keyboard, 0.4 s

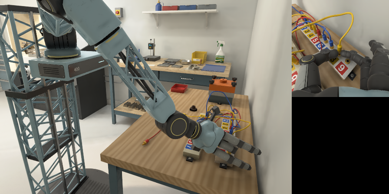R 310 411 620, 83 47 30, 34 0 -94, 4, tips 0 -18 159, 30 94 177, 0 10 162, -30 94 177. Base. Camera 1350, 0 35 94, 100 0 0

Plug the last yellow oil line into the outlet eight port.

> f1 x4
